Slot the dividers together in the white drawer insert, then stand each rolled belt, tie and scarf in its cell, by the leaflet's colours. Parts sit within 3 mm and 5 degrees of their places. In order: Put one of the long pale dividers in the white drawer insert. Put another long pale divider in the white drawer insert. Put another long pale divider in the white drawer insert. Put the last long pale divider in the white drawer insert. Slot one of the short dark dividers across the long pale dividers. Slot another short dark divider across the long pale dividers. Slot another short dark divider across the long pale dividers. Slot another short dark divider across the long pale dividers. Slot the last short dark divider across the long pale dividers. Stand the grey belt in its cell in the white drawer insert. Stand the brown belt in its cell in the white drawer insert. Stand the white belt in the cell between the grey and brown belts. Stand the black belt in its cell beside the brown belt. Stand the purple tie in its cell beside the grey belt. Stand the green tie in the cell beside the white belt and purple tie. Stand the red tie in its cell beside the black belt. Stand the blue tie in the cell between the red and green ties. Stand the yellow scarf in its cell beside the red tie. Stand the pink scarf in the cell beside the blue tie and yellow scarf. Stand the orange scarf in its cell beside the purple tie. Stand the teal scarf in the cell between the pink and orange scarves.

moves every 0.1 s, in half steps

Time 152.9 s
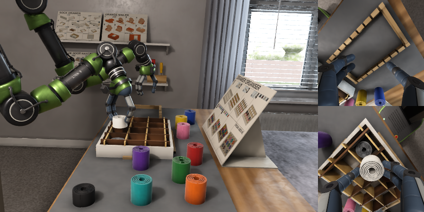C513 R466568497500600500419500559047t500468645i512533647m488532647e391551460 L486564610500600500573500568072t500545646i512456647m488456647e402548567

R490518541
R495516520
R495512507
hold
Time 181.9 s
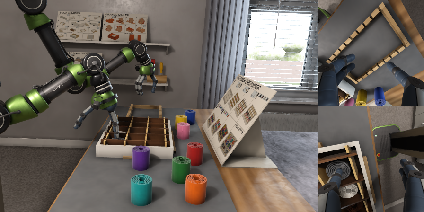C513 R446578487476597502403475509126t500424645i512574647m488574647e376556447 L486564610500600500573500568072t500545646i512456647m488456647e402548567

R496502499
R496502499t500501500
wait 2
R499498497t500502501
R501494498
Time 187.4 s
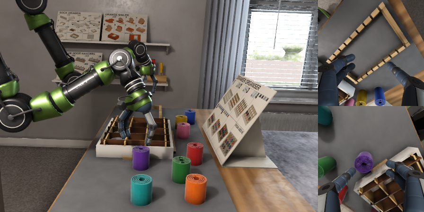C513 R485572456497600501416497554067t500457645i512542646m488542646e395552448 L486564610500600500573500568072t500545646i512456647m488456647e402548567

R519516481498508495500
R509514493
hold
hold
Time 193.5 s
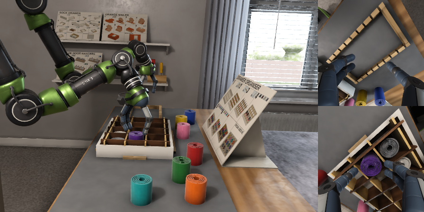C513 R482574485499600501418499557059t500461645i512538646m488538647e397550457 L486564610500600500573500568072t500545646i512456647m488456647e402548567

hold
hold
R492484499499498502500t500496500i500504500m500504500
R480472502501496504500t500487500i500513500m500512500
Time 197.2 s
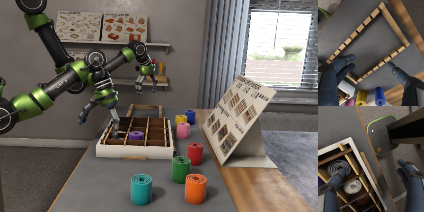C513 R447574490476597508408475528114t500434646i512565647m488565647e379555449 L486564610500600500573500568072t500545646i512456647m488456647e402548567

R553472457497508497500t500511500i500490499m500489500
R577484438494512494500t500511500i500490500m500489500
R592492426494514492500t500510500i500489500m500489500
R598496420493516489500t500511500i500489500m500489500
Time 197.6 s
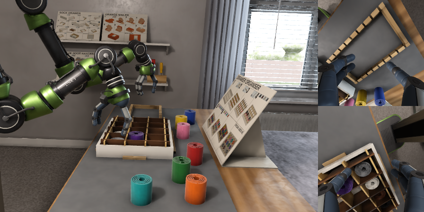C513 R462572480480598506409479536088t500447646i512553647m488552647e386554450 L486564610500600500573500568072t500545646i512456647m488456647e402548567

R601498419493516489500t500505500i500496500m500498500
R601498419493516489500t500504500i500497500m500496500
R601498419493516489500i500497500
R601498419493516489500t500504500i500496500m500496500
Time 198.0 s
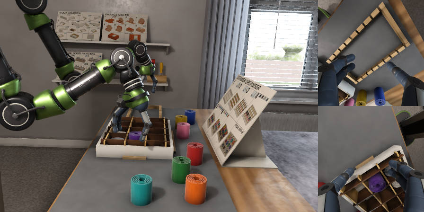C513 R480572465486599504412485546078t500452646i512548647m488547647e396551450 L486564610500600500573500568072t500545646i512456647m488456647e402548567

R601498419494516487500i500496500m500497500
R601500419494516487500t500506500i500495500m500495500
R600500421494516487500t500501500i500498500m500498500
R595500423495516490500t500506499i500496500m500495500
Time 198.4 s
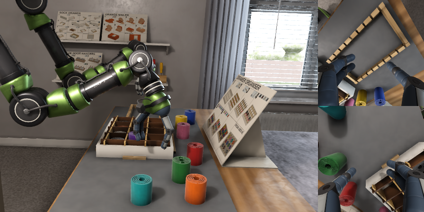C513 R499572451492600502417492555070t500456646i512544647m488543647e407547448 L486564610500600500573500568072t500545646i512456647m488456647e402548567

R591500428495516490500t500498500i500501500m500501500
R583502434497514490500i500501500
R576506442497512490500
R559508453497510490500
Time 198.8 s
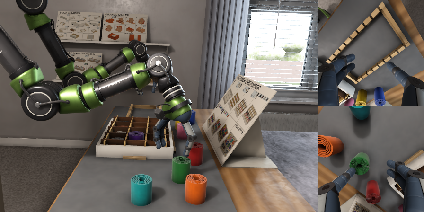C513 R514573440497600501421497562072t500455646i512544647m488544647e418541445 L486564610500600500573500568072t500545646i512456647m488456647e402548567

R542508466
R524506481498504495500
R512506489
R504504495
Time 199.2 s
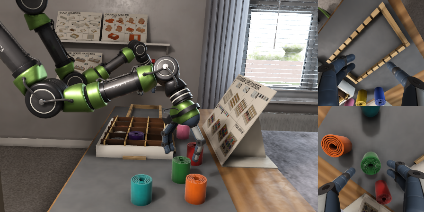C513 R519574436499600500423500564072t500455646i512544647m488544647e421539443 L486564610500600500573500568072t500545646i512456647m488456647e402548567

R501502498501500498500
hold
hold
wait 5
R498510499t500504500i500495500m500495500
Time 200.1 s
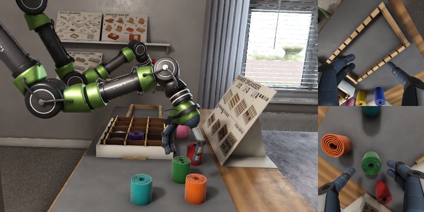C513 R519575436500600500423500564072t500455646i512544647m488544647e421539443 L486564610500600500573500568072t500545646i512456647m488456647e402548567

R498520499
R496528499t500504500i500495500m500495500
R496526499t500504500i500495500m500495500
R498518499t500505500i500495500m500495500
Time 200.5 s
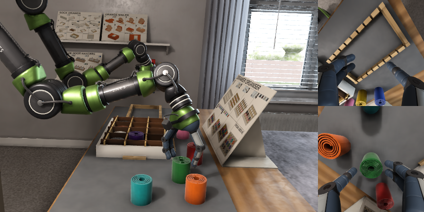C513 R519579436500600500423500564062t500459646i512539647m488539647e420539443 L486564610500600500573500568072t500545646i512456647m488456647e402548567

Rt500505500i500495500m500495500
Rt500505500i500495500m500495500
Rt500505500i500495500m500495500
Rt500506500i500494500m500495500
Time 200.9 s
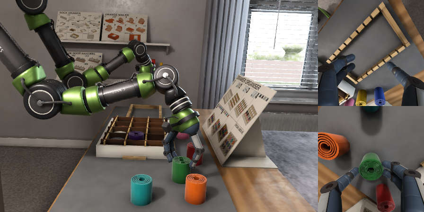C513 R519580436500600500423500564050t500465646i512533647m488533647e420540443 L486564610500600500573500568072t500545646i512456647m488456647e402548567

R496496499t500501500i500499500m500499500
R496482501t500507498i500495499m500495499
R495464502t500514496i500490497m500490497
R491440514t500519494i500486496m500486496
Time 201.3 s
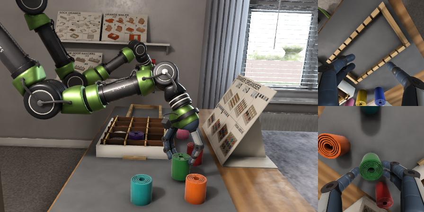C513 R519576436500600500423500564048t500467645i512532647m488532646e420540443 L486564610500600500573500568072t500545646i512456647m488456647e402548567

R484424526i500486497m500486497
R473420546500498500500i500485497m500485497
R462426565t500517496
R452442583500496500500
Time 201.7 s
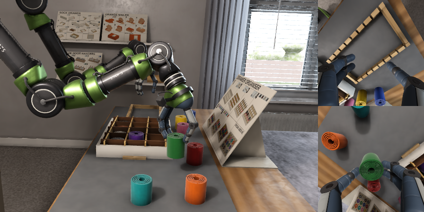C513 R514563445501600500422500563047t500468645i512532647m488532646e420539446 L486564610500600500573500568072t500545646i512456647m488456647e402548567

R448458594
R443474601499496502500
R439484606
R439494608501496503500
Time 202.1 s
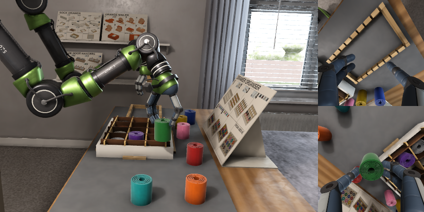C513 R504558464500600500421501561047t500468645i512532647m488532646e416541453 L486564610500600500573500568072t500545646i512456647m488456647e402548567

R436498609502496501500
R438498610502496501500
R436500609500496500500
R439500608
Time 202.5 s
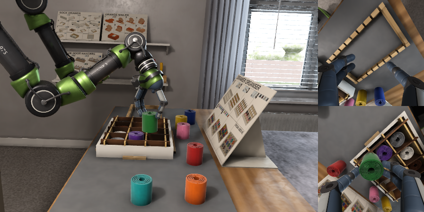C513 R494558481500600500420501559047t500468645i512532647m488532646e410543461 L486564610500600500573500568072t500545646i512456647m488456647e402548567

R440502604500496500500
R448506594502496501500
R453514579
R469522553
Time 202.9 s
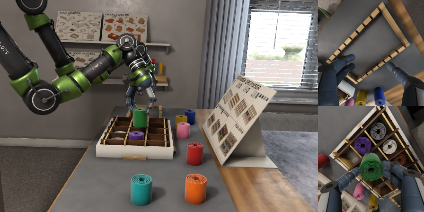C513 R484560500501600500418501558047t500468645i512532647m488532646e406544467 L486564610500600500573500568072t500545646i512456647m488456647e402548567

R481526529
R490522509
R495516502
hold
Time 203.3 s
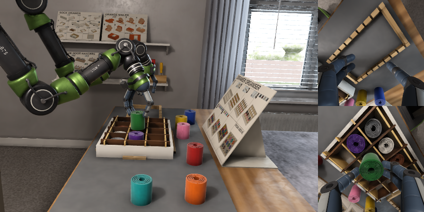C513 R482564503500600500418500558047t500468645i512532647m488532646e404545467 L486564610500600500573500568072t500545646i512456647m488456647e402548567

hold
hold
R499514497
R499530497501498503500
R497546497
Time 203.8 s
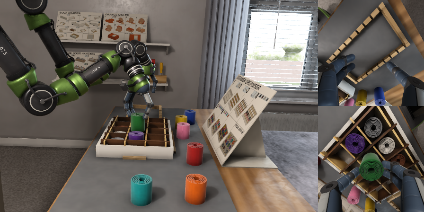C513 R482567503500600500418500557047t500468645i512532647m488532646e403545467 L486564610500600500573500568072t500545646i512456647m488456647e402548567

R499550497
R497548497
R497538497
R496526499
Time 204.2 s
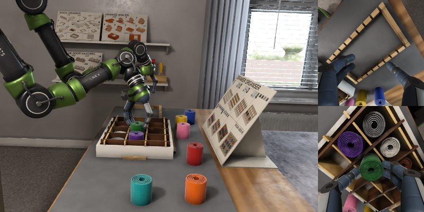C513 R482575503499600500418499557047t500468645i512532647m488532646e401546465 L486564610500600500573500568072t500545646i512456647m488456647e402548567

R498514499
R498506499
R499502497
hold
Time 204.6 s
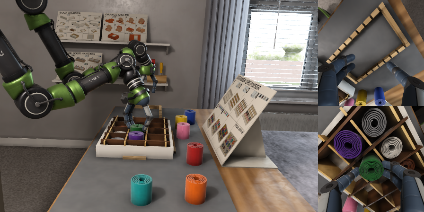C513 R482578503499600501418499557047t500468645i512532647m488532646e400547465 L486564610500600500573500568072t500545646i512456647m488456647e402548567

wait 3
Rt500512498i500488498m500488498
Rt500504499i500496499m500496499
Rt500499500i500501500m500501500
Rt500498500i500502500m500502500
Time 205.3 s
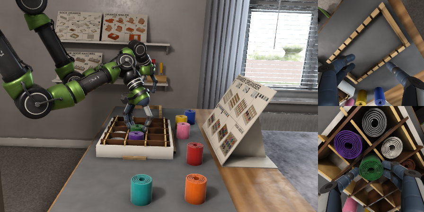C513 R482578503499600501418499557050t500466645i512533647m488533646e400547465 L486564610500600500573500568072t500545646i512456647m488456647e402548567

Rt500498500i500503500m500503500
Rt500497500i500504500m500504500
Rt500490500i500510500m500510500
hold
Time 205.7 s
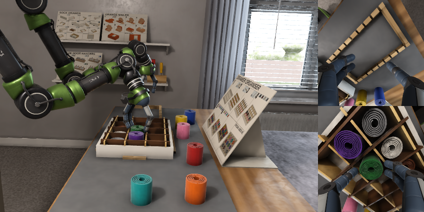C513 R482578503499600501418499557064t500459645i512540647m488540647e400547465 L486564610500600500573500568072t500545646i512456647m488456647e402548567

hold
hold
R498496499
R499482497
R504468495
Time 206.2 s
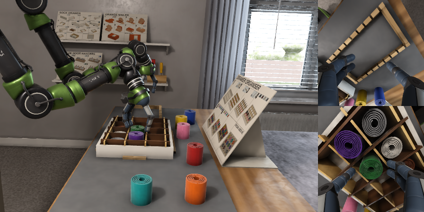C513 R482577503499600501418499557071t500455645i512544647m488544646e400547465 L486564610500600500573500568072t500545646i512456647m488456647e402548567

R527466478
R553474459500498500500
R576484442500496500500
R587490433501494498500
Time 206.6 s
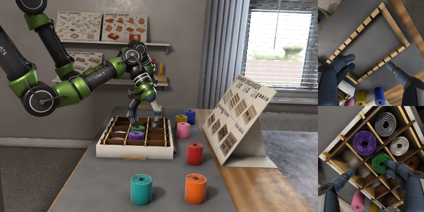C513 R490572497499600500417499556071t500455645i512544647m488544646e406544465 L486564610500600500573500568072t500545646i512456647m488456647e402548567

R593494429501494498500
R594496425501494498500
R596496426499494497500
R596498426499494497500
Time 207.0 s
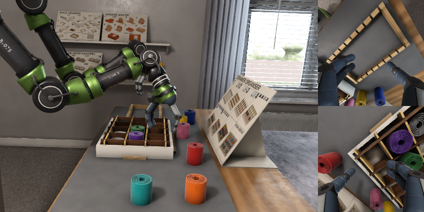C513 R507572485499600501415499553072t500455645i512544647m488544646e416540462 L486564610500600500573500568072t500545646i512456647m488456647e402548567

R593498429499494497500
R588502431
R579504439501496498500
R570506446501496498500
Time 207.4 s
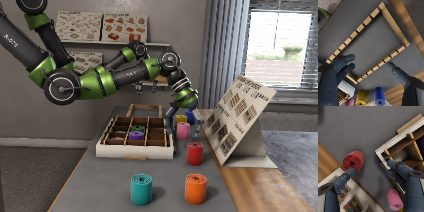C513 R524572473499600500414499550072t500455645i512544647m488544646e427532458 L486564610500600500573500568072t500545646i512456647m488456647e402548567

R553506457
R538506469499498497500
R521508482
R510508489501498498500
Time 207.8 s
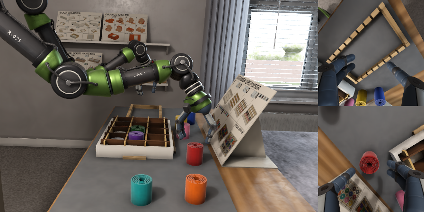C513 R532574466499600500413500549072t500455645i512544647m488544646e433527456 L486564610500600500573500568072t500545646i512456647m488456647e402548567

hold
hold
hold
R498510499t500505500i500496500m500496500
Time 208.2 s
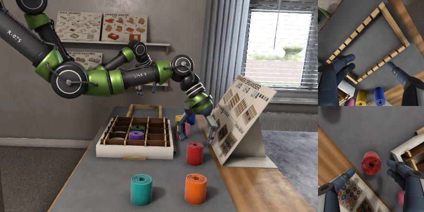C513 R533574466500600500412500548071t500455645i512544647m488544646e433527456 L486564610500600500573500568072t500545646i512456647m488456647e402548567

R498522499i500495500m500495500
R496528499t500506500i500495500m500495500
R496526499t500505500i500495500m500495500
Rt500505500i500495500m500495500
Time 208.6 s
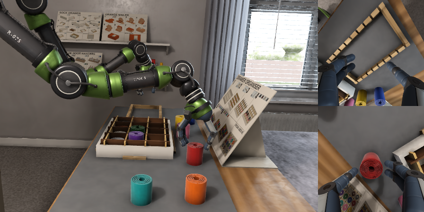C513 R533579466500600500412500548060t500461645i512539647m488539646e433527456 L486564610500600500573500568072t500545646i512456647m488456647e402548567

R499506497t500505500i500495500m500495500
Rt500505500i500495500m500495500
Rt500504500i500495500m500495500
Rt500500501i500495500m500500501
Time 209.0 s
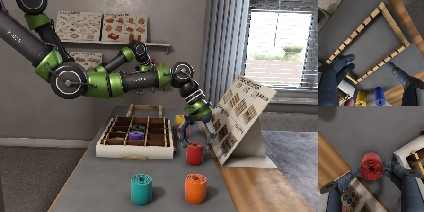C513 R533580466500600500412500548051t500466645i512533647m488534647e433527456 L486564610500600500573500568072t500545646i512456647m488456647e402548567

R496496499t500503500i500497500m500497500
R496482501t500511498i500493499m500492499
R494462506t500518495i500489497m500487497
R484438520t500518495i500487497m500487497
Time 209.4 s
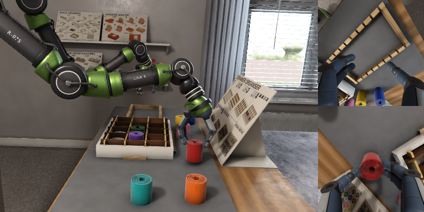C513 R533576467500600500413500548048t500468645i512533647m488533647e433528456 L486564610500600500573500568072t500545646i512456647m488456647e402548567

R472424537500502500500t500518496i500485497m500485497
R454428558t500517496
R442440575500504500500
R432458591500504500500
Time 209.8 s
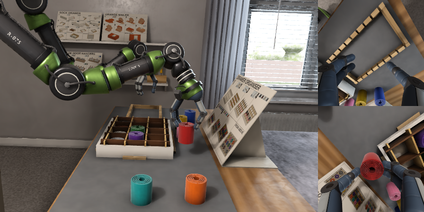C513 R525564478501600500413500550047t500468645i512533647m488533647e430530460 L486564610500600500573500568072t500545646i512456647m488456647e402548567

R428472598500504500500
R423486604499504502500
R422492606499504502500
R422496608499506502500
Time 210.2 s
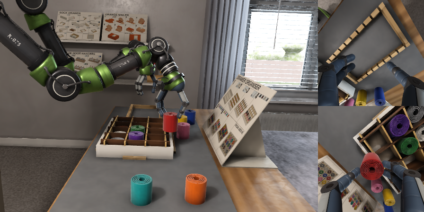C513 R511561497500600500415500552047t500468645i512533647m488533647e423533468 L486564610500600500573500568072t500545646i512456647m488456647e402548567

R420498608
R422498608500504500500
R422498606502504501500
R424500603502504501500
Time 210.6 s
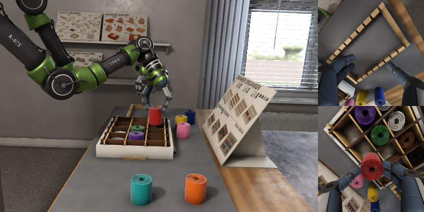C513 R497561516501600500416501555047t500468645i512533647m488533647e417534476 L486564610500600500573500568072t500545646i512456647m488456647e402548567

R428502598502504501500
R432504591500504500500
R439504583499504502500
R452506566
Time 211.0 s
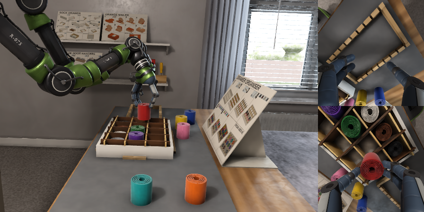C513 R486562533500600500418500557047t500468645i512533647m488533647e412533484 L486564610500600500573500568072t500545646i512456647m488456647e402548567

R464508547500502500500
R478510526
R487508512502502501500
hold
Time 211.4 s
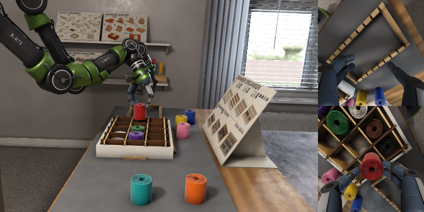C513 R482564538500600500418500557047t500468645i512533647m488533647e410532487 L486564610500600500573500568072t500545646i512456647m488456647e402548567

hold
hold
R499512497
R501528498
R501546498
